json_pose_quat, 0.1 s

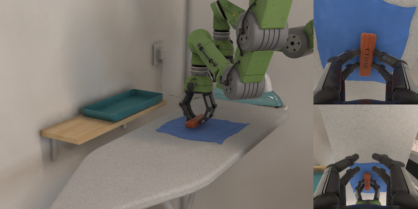R 433 -257 85, 0 0 -100, -100 -4 0, 30, tips 18 -23 146, 18 23 147, -18 23 147, -18 -23 147. L 421 -77 -9, 0 1 -100, 100 10 0, 28, tips 18 25 146, 18 -19 145, -18 -22 146, -18 22 146. Base. Camera -358 1422 510, 51 -81 -27, -84 -54 1
{"right": {"position": [0.433, -0.257, 0.085], "rotation": [0.001, 0.720, -0.694, 0.001], "gripper": 0.030, "thumb": [0.018, -0.023, 0.146], "index": [0.018, 0.023, 0.147], "middle": [-0.018, 0.023, 0.147], "ring": [-0.018, -0.023, 0.147]}, "left": {"position": [0.421, -0.077, -0.009], "rotation": [0.006, -0.672, -0.740, -0.004], "gripper": 0.028, "thumb": [0.018, 0.025, 0.146], "index": [0.018, -0.019, 0.145], "middle": [-0.018, -0.022, 0.146], "ring": [-0.018, 0.022, 0.146]}, "base": [0.000, 0.000, 0.000]}

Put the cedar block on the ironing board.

{"left": {"position": [0.422, -0.076, -0.018], "rotation": [0.003, -0.672, -0.740, -0.002], "gripper": 0.014, "thumb": [0.018, 0.012, 0.141], "index": [0.018, 0.002, 0.136], "middle": [-0.018, 0.002, 0.137], "ring": [-0.018, -0.003, 0.136]}}
